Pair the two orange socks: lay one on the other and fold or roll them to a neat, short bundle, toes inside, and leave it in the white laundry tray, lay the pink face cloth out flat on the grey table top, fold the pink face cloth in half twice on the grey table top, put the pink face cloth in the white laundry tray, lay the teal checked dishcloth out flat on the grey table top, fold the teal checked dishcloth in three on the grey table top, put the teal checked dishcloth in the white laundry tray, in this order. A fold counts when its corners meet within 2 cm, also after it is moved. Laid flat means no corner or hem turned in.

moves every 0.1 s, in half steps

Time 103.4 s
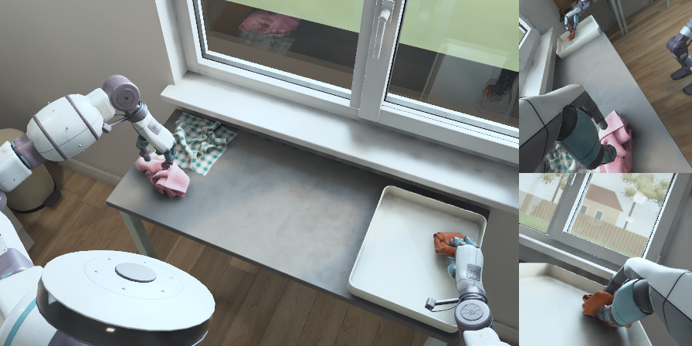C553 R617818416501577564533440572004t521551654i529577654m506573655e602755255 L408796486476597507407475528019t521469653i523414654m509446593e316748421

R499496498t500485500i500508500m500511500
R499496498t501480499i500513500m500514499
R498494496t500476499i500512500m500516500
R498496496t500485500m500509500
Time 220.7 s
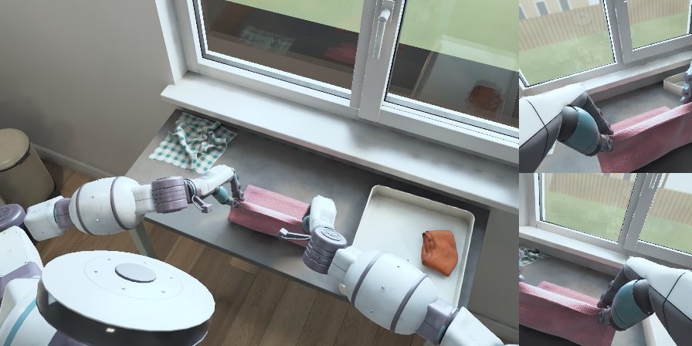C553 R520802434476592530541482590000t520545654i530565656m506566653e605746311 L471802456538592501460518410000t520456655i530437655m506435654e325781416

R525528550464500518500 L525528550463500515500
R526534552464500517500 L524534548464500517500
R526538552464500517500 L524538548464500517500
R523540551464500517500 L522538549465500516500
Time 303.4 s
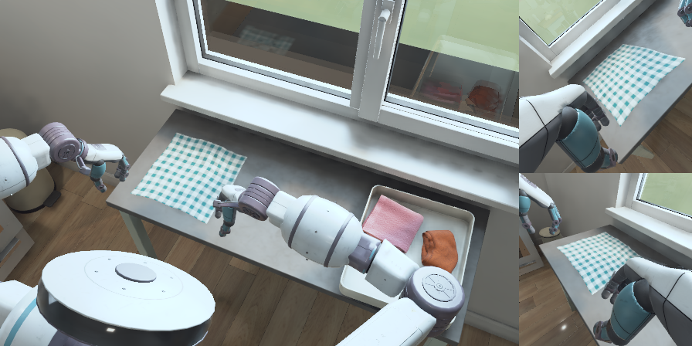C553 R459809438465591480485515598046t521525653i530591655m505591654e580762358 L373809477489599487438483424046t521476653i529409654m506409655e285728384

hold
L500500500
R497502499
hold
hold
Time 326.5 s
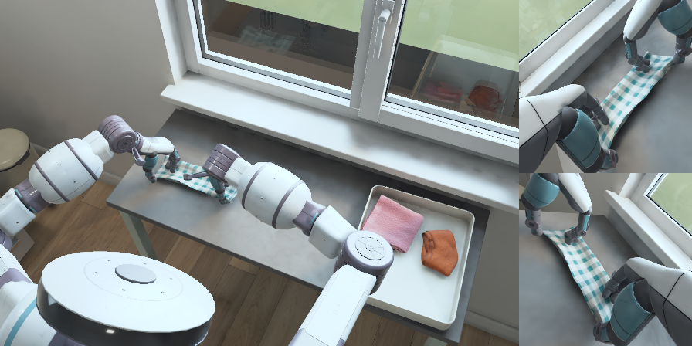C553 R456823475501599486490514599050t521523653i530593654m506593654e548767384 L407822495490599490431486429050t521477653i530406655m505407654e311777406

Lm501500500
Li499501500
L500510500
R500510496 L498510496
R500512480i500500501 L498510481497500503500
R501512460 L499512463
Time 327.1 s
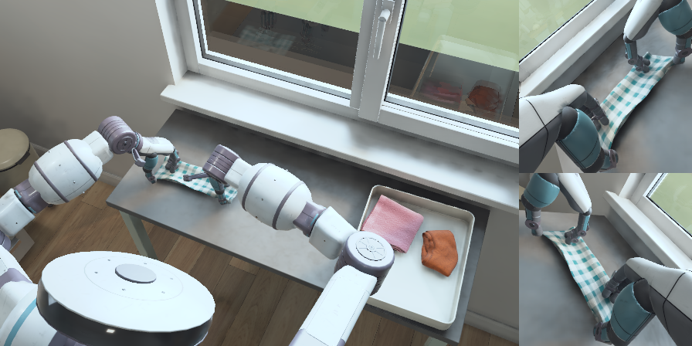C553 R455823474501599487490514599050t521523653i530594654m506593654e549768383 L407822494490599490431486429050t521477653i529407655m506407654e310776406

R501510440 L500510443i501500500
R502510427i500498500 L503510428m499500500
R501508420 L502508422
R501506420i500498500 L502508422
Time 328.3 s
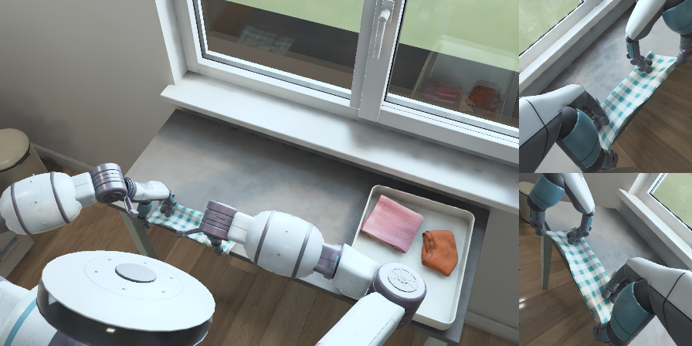C553 R456822430501599486490514599050t521523653i530592655m506593654e565776367 L408822451489599490431485429050t521477653i530407654m506406655e291755391

R501502469i500501499 L501502469
Ri500501500
hold
Li499500501
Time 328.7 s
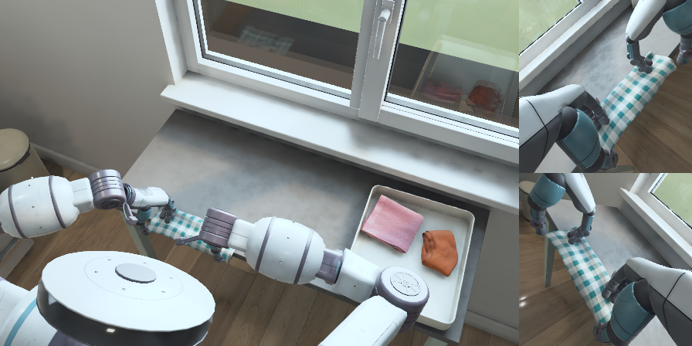C553 R456823426501599485490515598050t521523653i530592655m506593654e566777366 L408822447489599489431484429050t521477653i531406654m506406655e290753390

Lm499500500
hold
Ri500501500
R498498501 L498502501500500500500
R500488500504500500500 L497490499503500497500i500500499
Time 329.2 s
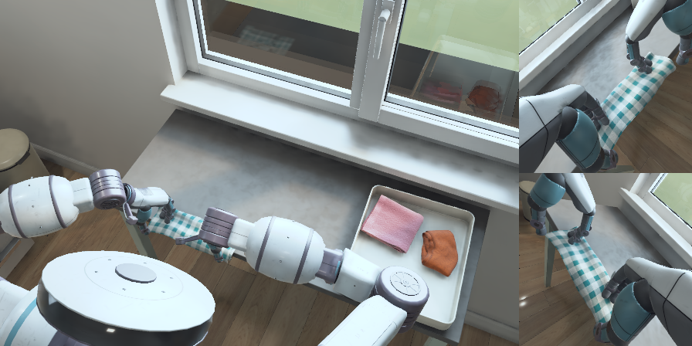C553 R456822426501599485490515598050t521523653i530593655m506593654e566777366 L408822447489599489431485429050t521477653i530407655m505407655e290753390

R499478498511502499500i500501500 L497478499507498492500
R497482493520506500500e508498494 L498480495515496484500
R492496488529508500500 L497492488521496479500
R491506484533508500500 L495504485522496477500
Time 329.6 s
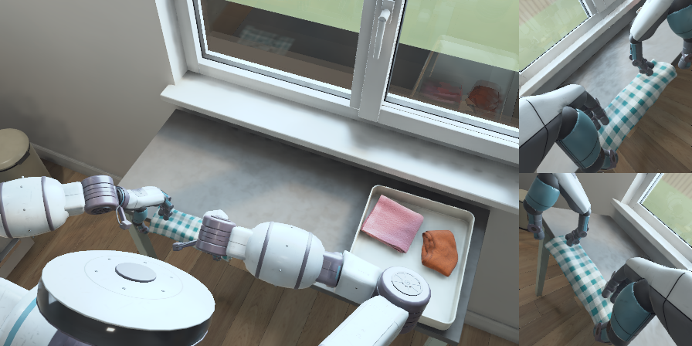C553 R455819426501600498494502600050t521523653i530594655m506593654e567777365 L408819447498600498432498427050t521477653i530407654m505407655e287737387

R491512484533508500500 L497508484523496474500
R492512486533508500500 L497510484522496475500
R492512488531506501500e496532482 L497510484521498477500
R492512488529506500500e495528485 L497510488520498480500
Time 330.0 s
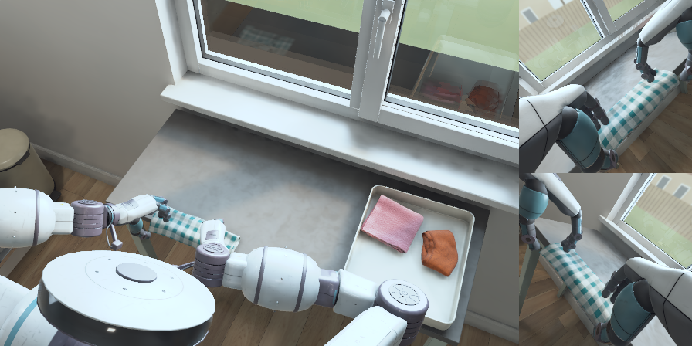C553 R454821424500598521499479598050t521523653i530594655m506593654e567784360 L408821445515598514435520426050t521477653i530407654m505407655e286721385

R494512492529506500500e493530484 L496512491520496480500
R494512492529508500500e491532484 L496510491520496480500
R495514494529508500500 L498512490519496478500
R495512494529508500500 L499512492521496477500
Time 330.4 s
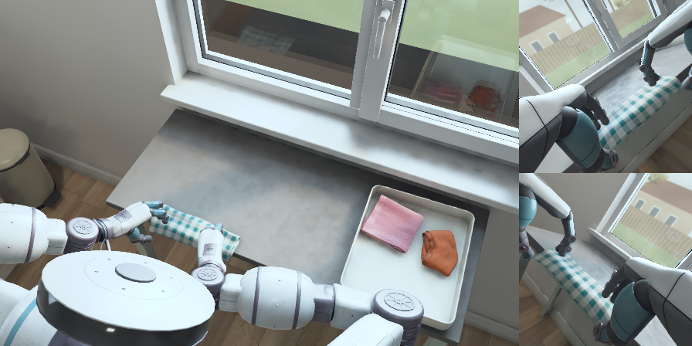C553 R452823423501592540504460592050t521523653i530594655m506593654e565790357 L407823443528592528441539429050t521477653i530407654m505407655e284722381

R495514494531508501500 L498514495522496477500
R496514495535508499500e485538482 L498512496524496476500
R497516497537508499500e484536483 L500514496526494475500
R497518499538508500500e482536484 L501516497527494472500
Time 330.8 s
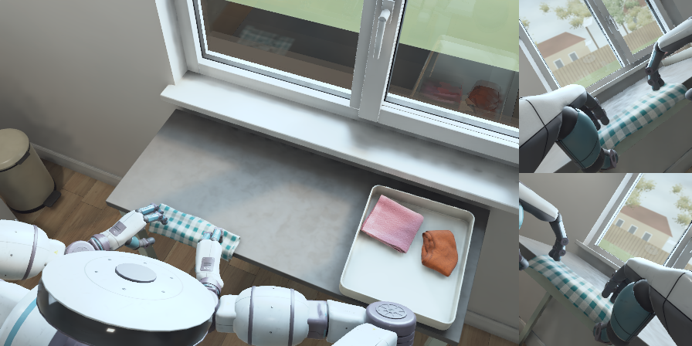C553 R452825423504580560509440579050t521523653i530594655m506593654e563798353 L408824443541580543452559436050t521477653i530407654m505407655e284728382

R497520499538508500500e480538485 L502518499527496472500
R496522502536510501500e476538487 L501520502525496473500
R499520507536510501500t500503500i500497500m500497500e474534490 L502520505526494475500t500497500i500502500m501504499
R501522513538510500500t500504500i500495500m500495500e474530492 L505520511526494475500t500496500i500504500m501506499
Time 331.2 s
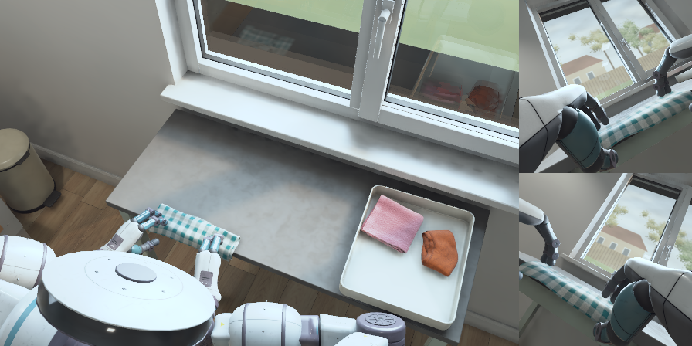C553 R451827424508562578515422561049t521523653i530593655m506593654e558805351 L409827443553562558467578447049t522477653i530407654m505407655e285741384

R506520517535508499500t500504500i500495500e479524497 L507518516524494476500t500496500m500505500
R510512526530506499500t500504500i500495500m500495500e483514501 L512512525521494477500t500496500i500504500m500504500
R510504526522504499500t500503500i500495500m500495500e489506505 L512506525517496484500t500497500i500504500m500504500
Rt500503500i500495500m500495500 L507498515t500497500i500504500m500505500
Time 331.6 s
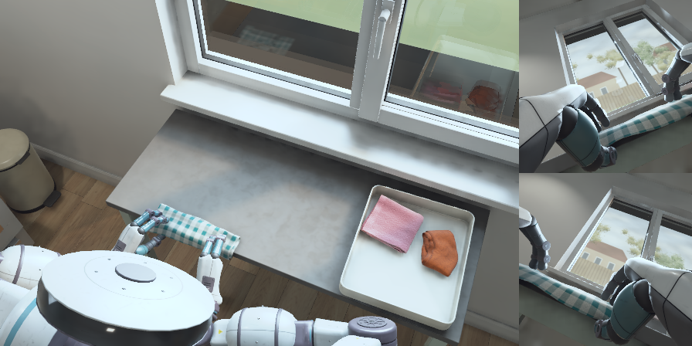C553 R453829429511544589517411542038t521528653i530586655m506586654e555808351 L411829448560544567481589459039t522472653i530412654m506414654e289756387

R502498504503502501500t500503500i500495500m500495500 Lt500497500i500504500m500504500
R501496497t500504500i500495500m500495500 L499494498t500496500i500504500m500504500
R498496496t500504500i500495500m500495500 L498496496i500504500m500505500
R499496498t500504500i500495500m500495500 Lt500496500i500504500
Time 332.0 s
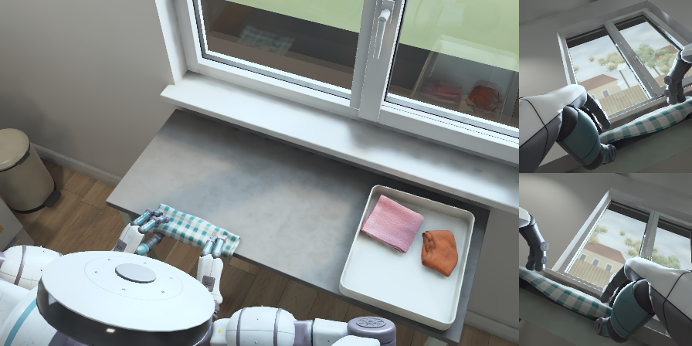C553 R453829429512543589518410541028t521532653i530580655m506580654e554809351 L411828448560543568482590460030t522468653i530418654m506419654e289756387

R499496498t500504500i500495500m500495500 L499498498t499496500i500504500m500505500
R499496498t500504500i500495500m500495500 L499496498t499496500i500504500m500505500
Rt500504500i500494500m500495500 Lt500496500i500504500m500505500
R499498498t500505500i500494500m500495500 L499496498t500496500i500504500m500505500
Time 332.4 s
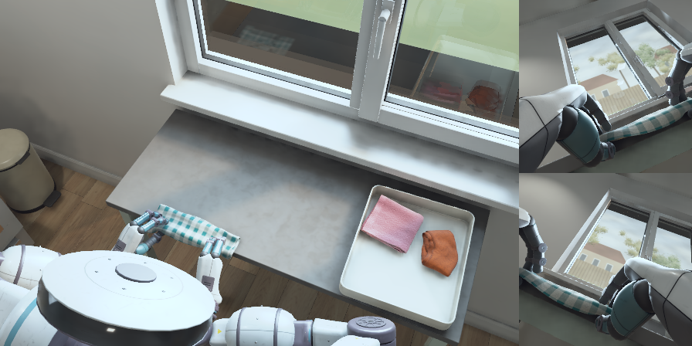C553 R453828428512543589518410541018t522535653i530574655m506574655e554809351 L411827447559543568481590460020t521464653i530422654m506425654e289755386

R499496498t499500500i500494500m500495500 L499496498t500496500i500504500m500505500
R499496498t500499500i500494500m500494500 L498496496t500496500i500504500m500505500
R499498498i500494500m500494500 Lt500496500i500504500m500505500
R498498496i500493499m500493499 L499498498t500495500i500504500m500505500
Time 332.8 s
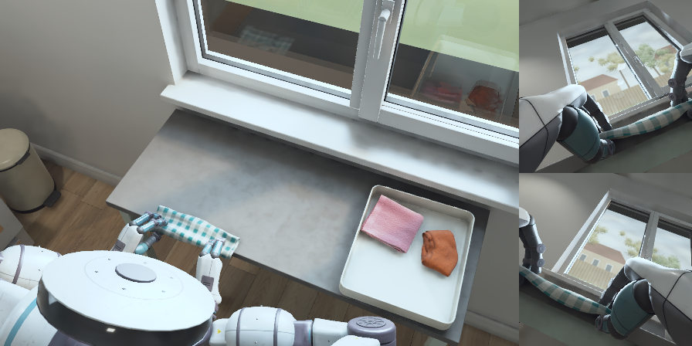C553 R453827428512543589518410541013t521535653i530568656m505570656e554809351 L411827447559543568481590460010t522460653i530427654m506431655e288754386

R498498496i500493499m500492499 L499496498t500495500i500505500m500506500
R498498496m500492499 Lt500494500i500505500m500507499
Rt500506499m501496498 L499498498t500494500i500505500m500507499
R499500498t500511498i500493498m501495497 L499498498t500493499i500506500
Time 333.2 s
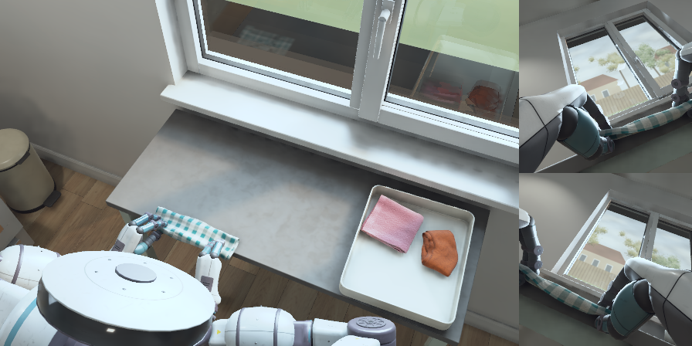C553 R453826428512543590518410540009t522536653i530563655m505566657e554809351 L410826447560543568481590460003t522457654i530432655m506435656e288754386

R499500498t501515497i499491497m501494496 L499498498t500491499i500506500m500502499
Lt499495499i500506499m500503499
Lt500491498i500506498m500505498
Rt500512497i500491496m500494497 Lt500486496i500509497m501507498
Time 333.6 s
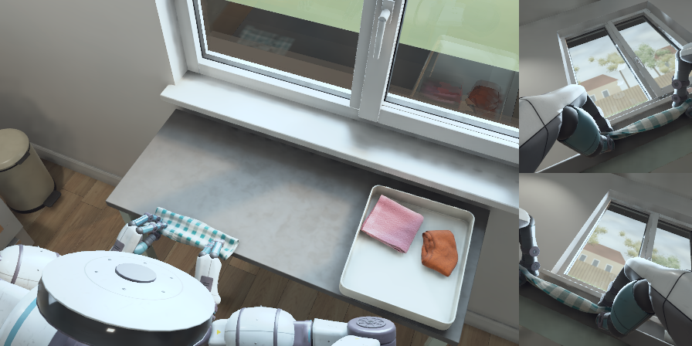C553 R452826427512543590518410540004t522540653i529563655m506565655e554809350 L410826446560543568481590460000t522456655i530435656m505436656e288754386

Lt501483495i499509497m501507497
hold
hold
R502484505491500504500i499490497e507488506 L501482508493500503500
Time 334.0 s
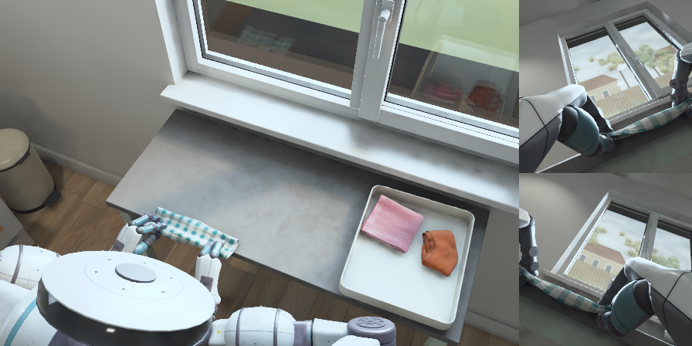C553 R452826427512543590518410540003t522541653i530563655m505565655e554809351 L410826446560543568482590460000t522455655i529435656m506437656e288753386

R508466512484500507500e515480509 L507464515484500507500t501483495
R520452515480500509500e527470505 L518452516479500507500i500510496
R534452513481500511500t500510498i499492497m501497499e540466495 L534452511479500507500
R556446512480498514500t500508498i499494498e562452483 L553446511477502508500
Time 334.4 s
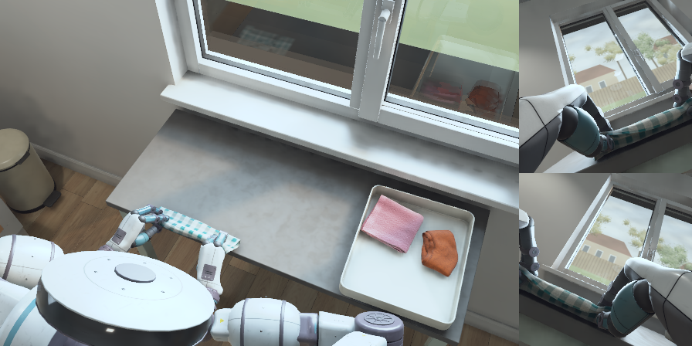C553 R456818430509554584523417551001t522540653i530562655m505562654e559804351 L414818449557554562478583449000t522455655i530435655m506438656e286745386

R576444507478496514500t500509498e582440467 L572444509475504507500
R590440505479494516500i500493497m500497499e595428452 L587440507474506505500
R597438506479494516500i500493498e599418442 L593438506474506505500
R599438505479494516500e597412434 L596438507474506505500
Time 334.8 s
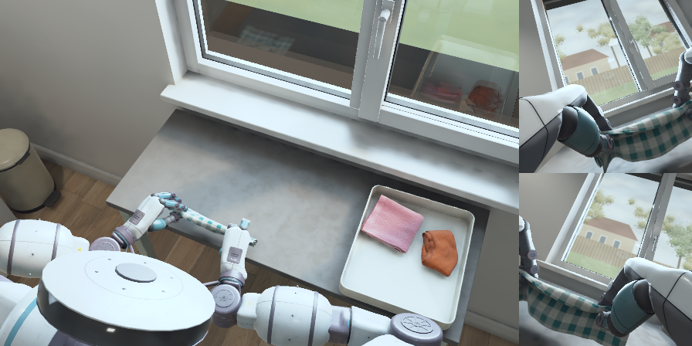C553 R472807431500567574529429564001t522540653i530562655m506561654e577790343 L430807450556567549472571435000t522455655i530435655m506438656e288746389

R601440505479496516500t500511497i499492497e592406427 L599440505474506505500
R603446499481496515500t500512497i499491497m500497499e586406415 L602446502476506506500e550554561
R608452495482496513500e579408403 L604452497480506505500e564558572
R609464488485496511500e571416391 L605462490484504503500e577566577
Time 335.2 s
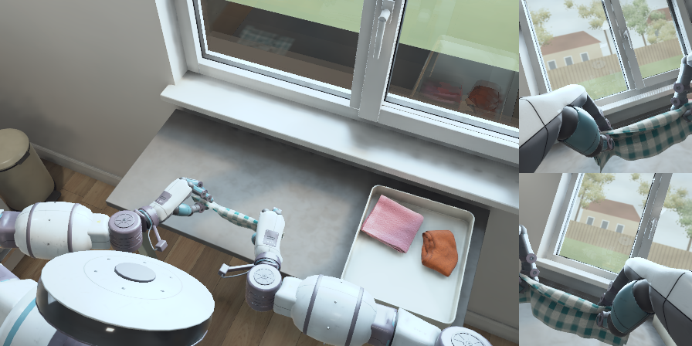C553 R493797431490576564534442574001t522540653i530562655m505561654e594771326 L451797450555576535467558426000t522455655i530435655m506438656e298756400

R611470483489498509500t501513497m501496499e559422383 L606470482486502504500e591572579
R610480476492498506500e547430377 L606480476490500502500e602572579
R610486472493500503500m501496498e539438373 L607486473495500502500
R609496468495500502500e529446370 L607494469496500502500
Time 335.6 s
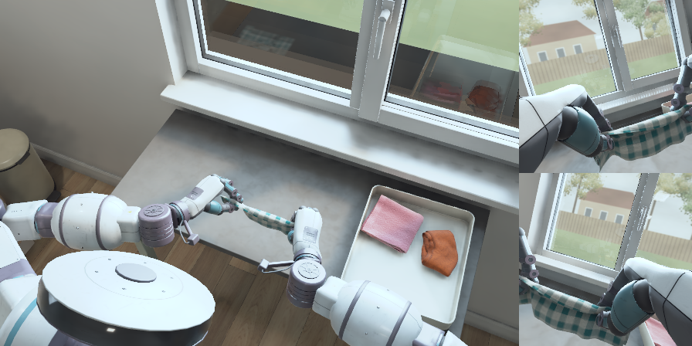C553 R514792426486580559535449578001t522540654i530562655m506560655e605757302 L472792445554579528465551422000t522455655i530435655m506438656e318771416

R610496467496500502500e517450374 L607494469496500502500
R610498466e511452374 L606496467
R610498466498500501500e502454383 L606496467498500501500
R610498466496500502500 L606494467498500501500
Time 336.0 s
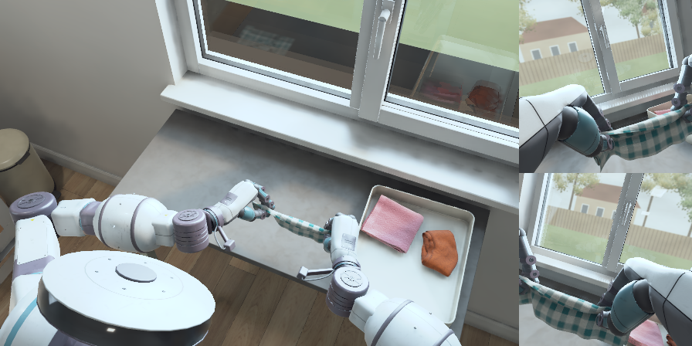C553 R536792419485581557536450579001t522540654i530562655m506560654e607747277 L494791439553581526464549421000t522455655i530435655m506438656e344783427

R610498466 L606496467496500502500
R610498467496500502500t500514496 L606496467e636536524
R610498467 L606496467498498501500e634524520
R610498467498500501500 L606496467498500501500e631518513
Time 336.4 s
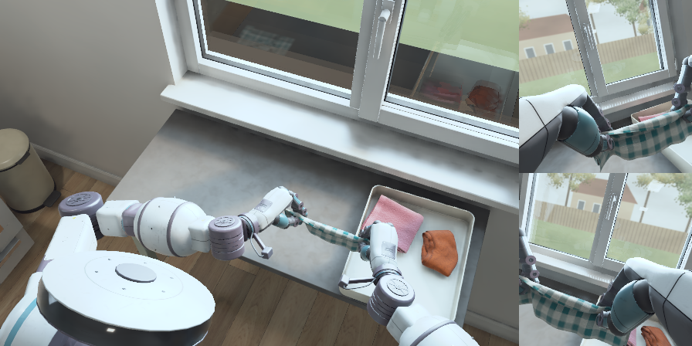C553 R558791413484582555536453581001t522540654i530562655m506560654e605739257 L516791432552582525464547420000t522455655i530435655m506438656e372791433

R610498466496500502500 L606496467496500502500e628516506
R610498466 L606496467e625512500
R610498466498500501500 L606496467498500501500e623508495
R608502466498500501500 L604500468497500499500e616508489
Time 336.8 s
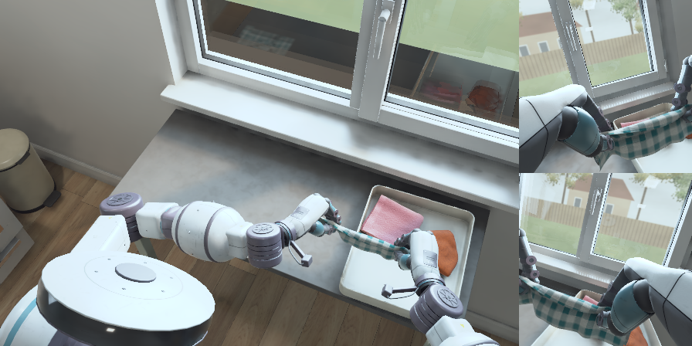C553 R580791406483583554536455581001t522540654i530562655m506560654e601734244 L538790425551583523463545419000t522455655i530435655m506438656e398793433

R606508467496502502500 L602506469497500499500e609506483
R597520471 L592520471498500501500e593510477
R583532475 L581532476e574512475
R565538479 L562538483e551516477
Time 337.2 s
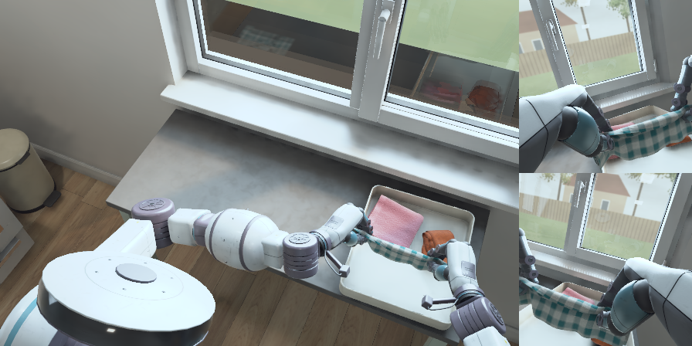C553 R599794400483583552537456582001t522540654i530562655m506560654e598732239 L557793419550584522463544418000t522455655i530435655m506438656e418795429

R548534485t500512497i499492497 L543534487499500498500e533516481
R524520491t500513497i499491497 L522522495e515510489
Rt500510498i500493498m500498499
Rt500508498i500495498
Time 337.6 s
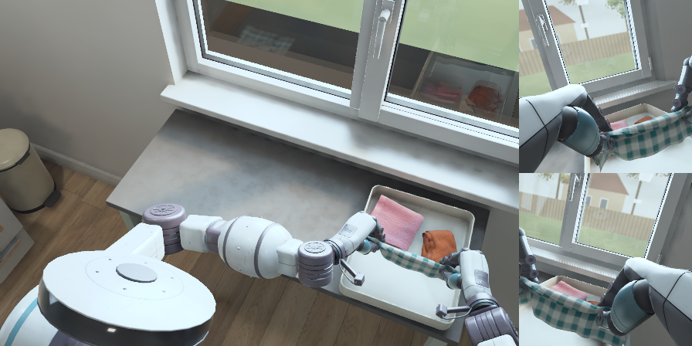C553 R606799398483583552537456582001t522540654i530562655m506560654e598732239 L564798417551583522463544418000t522455655i530435655m506438656e423797426

hold
hold
Rt500509498i499493498
L498500501
R503502503498500501500t500510497i499492497 L499502503498500501500
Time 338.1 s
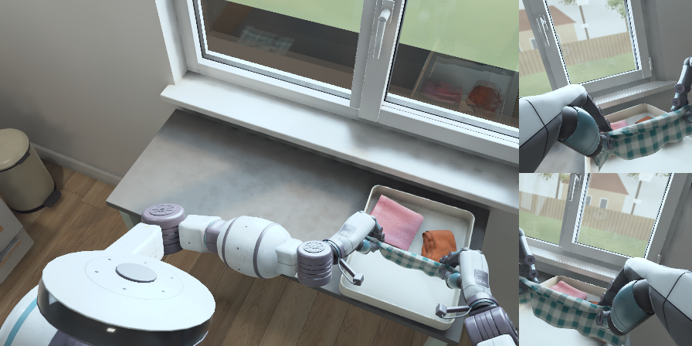C553 R606799398483584552537456582001t522541654i530563655m506561655e598732239 L564798417551583521463544418000t522455655i530435655m506438656e423797426

R505510511491500504500t500512497i499491497m500497499 L502508510491500504500
R507518516484500507500t500513496m500496498 L506516517484500507500
R510524522478500510500i500490496 L506522524478500510500
R511528524475500512500 L508530527475502512500
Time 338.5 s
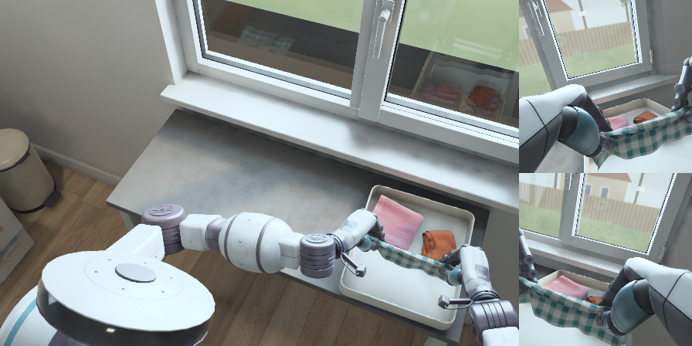C553 R607802400479587544539466586001t522541654i530563655m506560654e600734243 L564801419547587513462534414000t522455655i530435655m506438656e423797426

R508534518475500512500 L505534520475502512500e503498501
R499536503480498509500 L499536503480500509500e499504498
R493532485487500506500 L492532486487500506500
R489526472 L488526475
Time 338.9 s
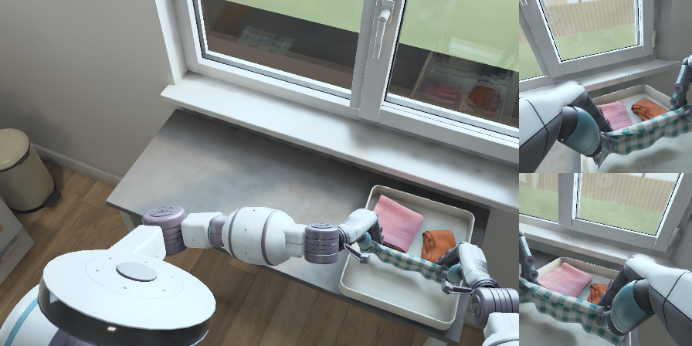C553 R606810401473591531540482590000t522541654i531563655m506560654e602737249 L564809420542591500460519411000t522455655i530435655m506438656e423798425

R488520468500500500500t500512497i499492497 L484522470
R485520467t500513497i499491497 L483520468502500499500
R485520467504500498500 L484520470504500498500e490514492
R487520466505500496500 L486518469504500498500e490512493
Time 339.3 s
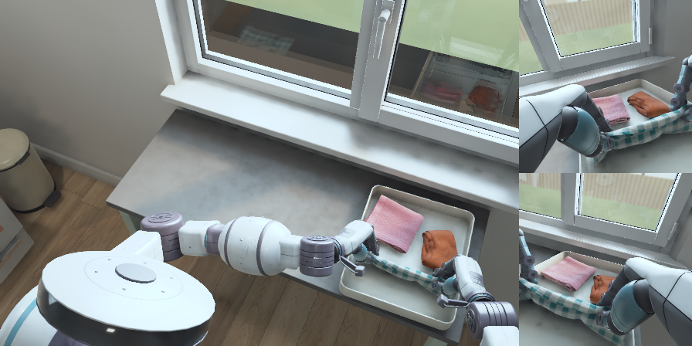C553 R604814395473591532540481589000t522541654i531563655m506560654e601735244 L561813414542591501459520411000t522455655i530435655m506438656e421802423

R485520467505500498500t501514496 L485520467504500498500e490514492
R485520467505500498500 L486522469505500498500
R489522470507500497500 L485522472507500497500
R488524475509500496500 L487524475509500496500
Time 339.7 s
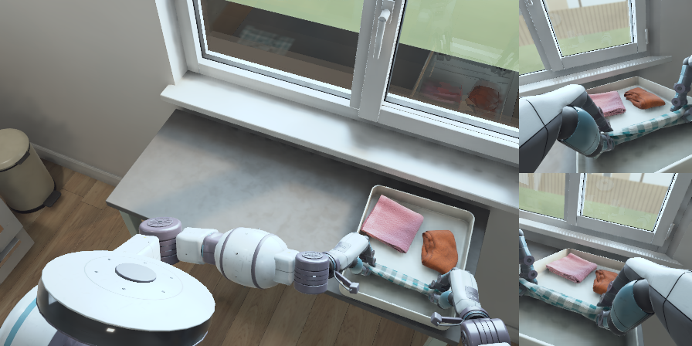C553 R601818388475590535540476588000t522541654i531562655m506560654e599733240 L559817407544590505460524412000t522455655i530435655m506438656e419805421

R491522480507500497500 L491522480507500497500
R494512487 L496512491
hold
hold
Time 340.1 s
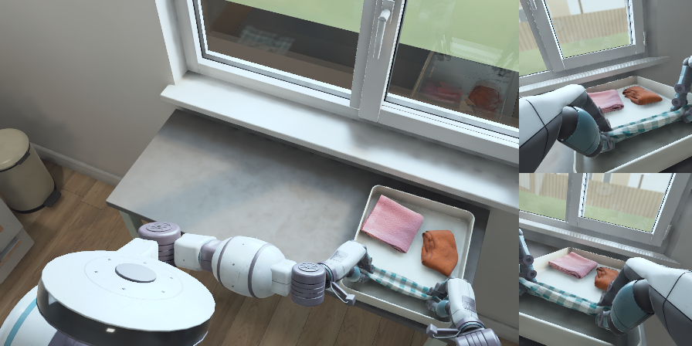C553 R600820386477589538540473588000t522541654i531562655m506560654e598732238 L558820405545589508460528412000t522455655i530435655m506438656e418808419

R498498501 L498498501
R498496501t500510497i499496498m500501499 L498496501t500488496i499505498m500501498
R499494498t500501498i499509501m500512500 L498492501t500500498i500491501m500490500
R499494498t499494499i499513499m500519500 L500492500t499511499i499490499m500485500
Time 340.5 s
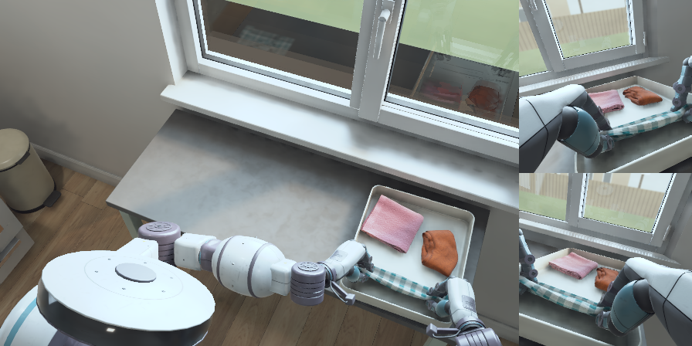C553 R600820386477589538540473588005t522540653i530564655m506567654e598732238 L557819405545589507460527412002t522454653i530431656m506432655e418808419

R499492498t499492500i500520501 L500492500t499514499i500483500m500480500
R497492499t499492500i500518499m500513500 L499494498t499513500i500485499m500487499
Rt500496500i500511499m500506500 L500492500t500505500i500492500
R500494500i500503499 L499492498m500499500e505492506
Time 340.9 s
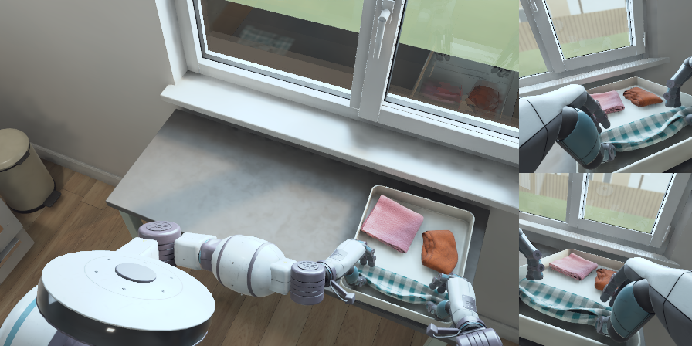C553 R600818385477589538540473588030t521533653i530583655m506583654e598731237 L557817405545589507460527412031t521468653i530416655m506416654e418807420

R499490498 L501490497
R498486495 L498488495
R494478487 L494478487
R491468480t500501500 L489466481
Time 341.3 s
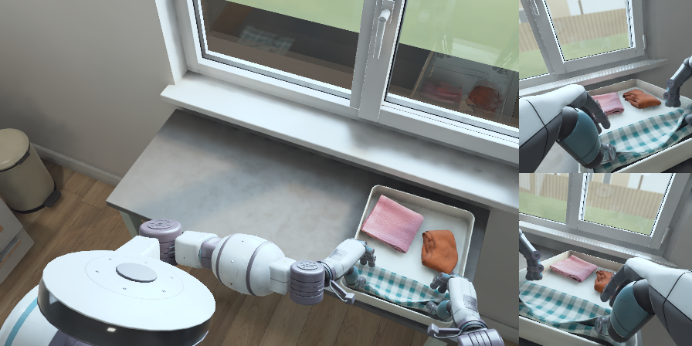C553 R599815384477589538540473588031t521532653i530583654m506583654e597730235 L556814403545589507460527412030t521467653i530416655m506417655e419806420

R487458477 L486458480e511486506
R488450475 L482450480501500502500e511482510
R488436473501498502500e476470458 L468438484e505478515
R492422468t500498500i500502500m500502500e472466453 L451426489t500501500i500499500m500499500e493478519
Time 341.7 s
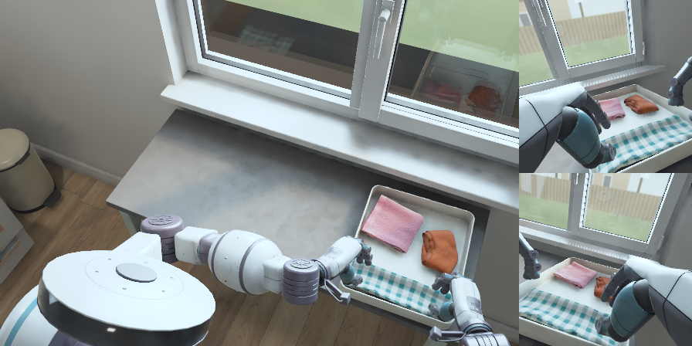C553 R597803378476589538539473588030t521533653i530583654m506583654e593725228 L551803399545589508460527412030t521467653i530416655m506417655e421803422

R497426469t500494500i500506500m500506500e473468460 L428430506t500504500i500496500m500495500e461478526
R505442472496500502500t500491500i500509500m500509500e477476469 L409446522497500499500t500508500i500493500m500492500e432484529
R512460477495500502500t500492500i500508500m500508500 L399464535t500509500i500492500m500491500e403490529
R517468479495498502500 L396474541495502498500e390490524
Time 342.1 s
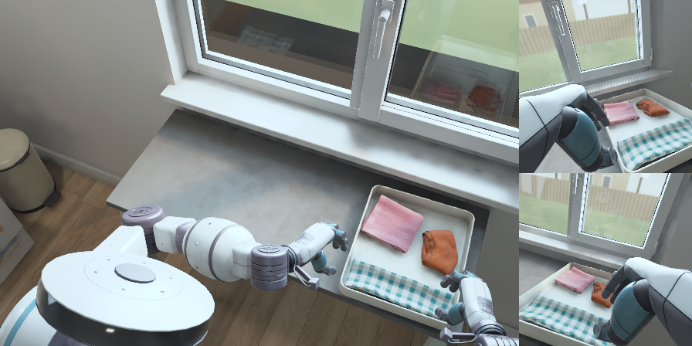C553 R598792373475590537540475588048t521524653i530592654m505592654e588719221 L533792403546589507460527412047t521475653i530409655m505408655e409800427

R519470478495498504500 L396476543495502498500e382486521
R519470478495500504500 L399478539e381486514
R516472482496500502500 L416480532497500499500e400482508
R511480486496500502500 L436486525497500499500e423484504
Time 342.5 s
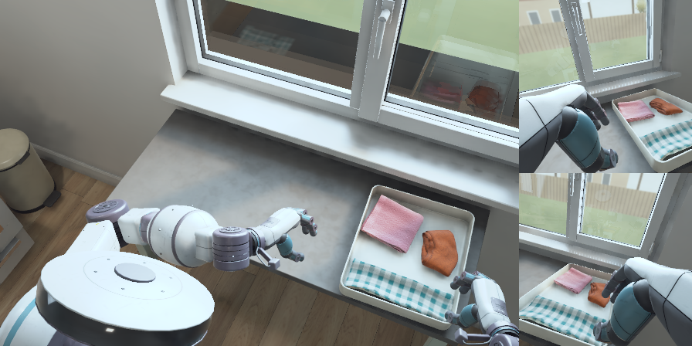C553 R602786368474590534539478589050t521523653i530593654m505593654e585718217 L514788410547588504460525412050t521477653i530407655m505406655e386797430

R507492492 L465494514
hold
hold
hold
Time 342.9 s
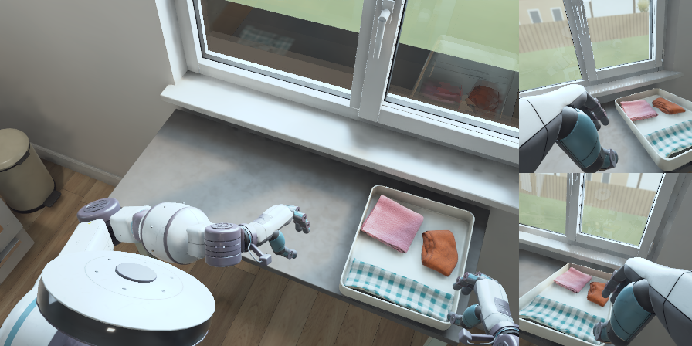C553 R602786368473590533540479589050t521523653i530593654m505593654e585718216 L512787412547588503460525412050t521477653i530407655m505406655e380796431

hold
hold
hold
hold
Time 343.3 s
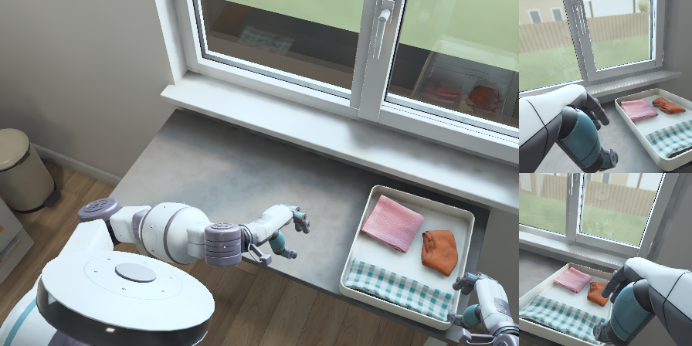C553 R602786368473590533540479589050t521523653i530593654m505593654e585718217 L512787412547588503460525412050t521477653i530407655m505406655e380796431

hold
hold
hold
hold
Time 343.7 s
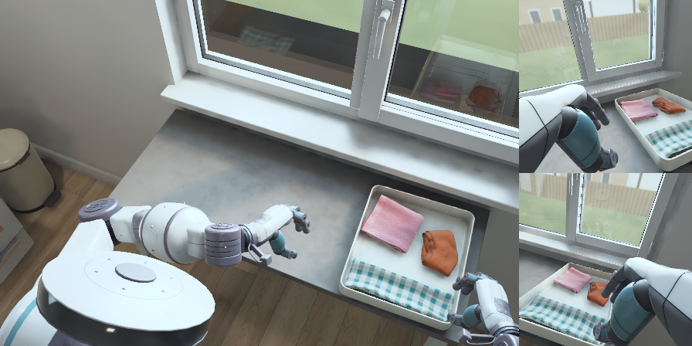C553 R602786368473590533540479589050t521523653i530593654m505593654e585718217 L512787412547588503460525412050t521477653i530407655m505406655e380796431

hold
hold
hold
hold
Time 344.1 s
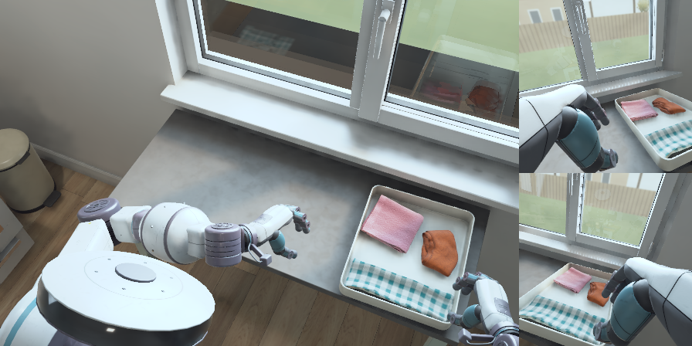C553 R602786368473590533540479589050t521523653i530593654m505593654e585718217 L512787412547588503460525412050t521477653i530407655m505406655e380796431

done
